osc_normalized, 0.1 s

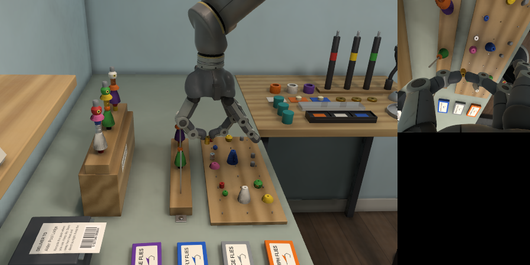R 587 38 109, 0 0 -100, -86 -51 0, 5, tips 0 -16 158, 30 111 168, 0 12 160, -30 111 168. Camera 370 827 538, 26 -85 -45, -95 -30 2

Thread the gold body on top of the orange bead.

[0.094, 0.011, 0.073, -0.002, 0.006, 0.073, 1.00, 0.000, 0.000, 0.000, 0.000, 0.000, 0.000, 0.000, 0.000, 0.000, 0.000, 0.000, 0.000]
